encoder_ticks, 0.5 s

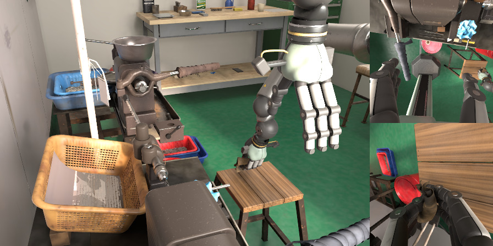R joints 44 91 -96 108 -43 -40 8, 255 -620 615, 3 -45 -89, -6 89 -45, 1, tips 0 -14 144, 23 -3 145, 0 5 148, -23 1 145. L joints 150 -6 -128 89 -43 60 -79, 481 -64 1081, 0 0 -100, 0 -100 0, 126, tips 0 76 145, 23 -74 147, 0 -74 147, -23 -74 147. Torso joints 625. Camera 832 394 1342, -27 -86 -43, -95 31 -2
2549,3083,953,3278,1560,1590,2143,1,0,-14,144,23,-3,145,0,5,148,-23,1,145,3757,1981,595,3063,1559,2733,1145,126,0,76,145,23,-74,147,0,-74,147,-23,-74,147,625

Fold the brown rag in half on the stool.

2521,3026,938,3261,1580,1541,2173,0,0,-8,142,23,-3,145,0,-1,145,-23,0,145,3757,1982,596,3065,1559,2732,1146,126,0,76,145,23,-74,147,0,-74,147,-23,-74,147,625
